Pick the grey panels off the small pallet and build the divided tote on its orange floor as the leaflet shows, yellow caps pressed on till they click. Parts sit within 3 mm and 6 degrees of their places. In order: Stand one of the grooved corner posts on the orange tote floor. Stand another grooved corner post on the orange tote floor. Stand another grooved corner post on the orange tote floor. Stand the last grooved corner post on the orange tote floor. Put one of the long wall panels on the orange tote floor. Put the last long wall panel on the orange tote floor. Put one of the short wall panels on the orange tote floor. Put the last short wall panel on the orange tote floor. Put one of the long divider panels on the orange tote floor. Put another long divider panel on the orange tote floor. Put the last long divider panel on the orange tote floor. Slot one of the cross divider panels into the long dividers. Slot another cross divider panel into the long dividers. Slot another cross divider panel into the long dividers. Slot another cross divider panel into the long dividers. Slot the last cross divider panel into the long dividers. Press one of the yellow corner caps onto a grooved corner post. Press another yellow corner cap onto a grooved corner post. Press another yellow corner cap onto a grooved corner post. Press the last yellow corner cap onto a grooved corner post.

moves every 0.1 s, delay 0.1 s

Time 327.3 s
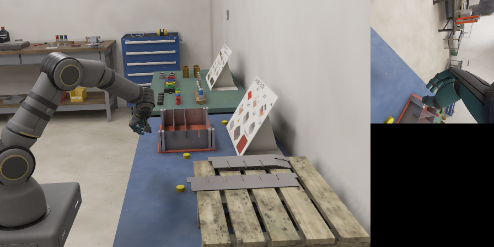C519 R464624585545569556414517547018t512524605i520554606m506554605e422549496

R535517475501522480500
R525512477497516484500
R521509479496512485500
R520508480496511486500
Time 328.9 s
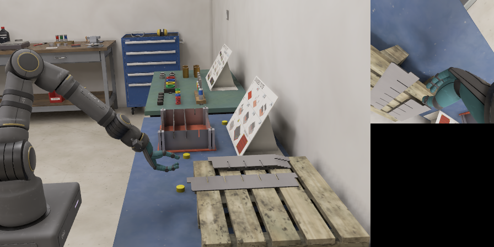C519 R491630529599509506490599511018t512524605i520554606m506554605e387551516

R502494477487501489500
hold
hold
hold
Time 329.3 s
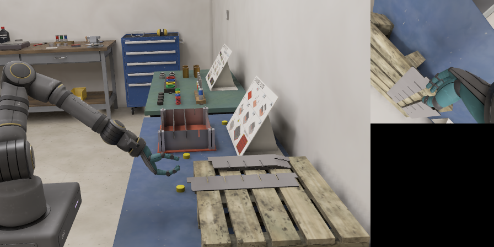C519 R492629524600500505500600500018t512524605i520554606m506554605e380558522

hold
R502507499
R503516499
R505527499
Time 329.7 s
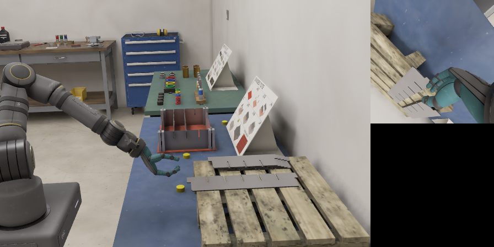C519 R492629524600500504500600500018t512524605i520554606m506554605e380560523

R506534499
R508534499
R511529499
R514519499
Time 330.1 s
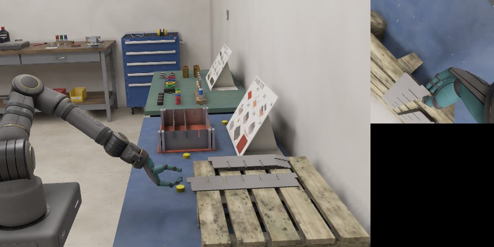C519 R494640524600500504500600500018t512524605i520554606m506554605e381570530

R516510499
R517504500
R516501500
R511500499
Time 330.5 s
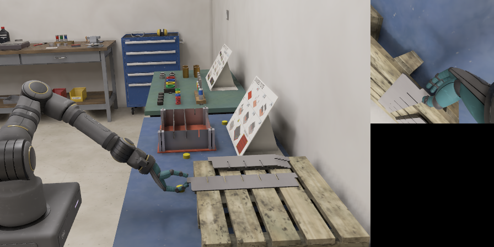C519 R499643524600500504500600500018t512524605i520554606m506554605e386575533

hold
hold
Rt500504500i500496500m500498500
Rt500506500i500493500m500495500
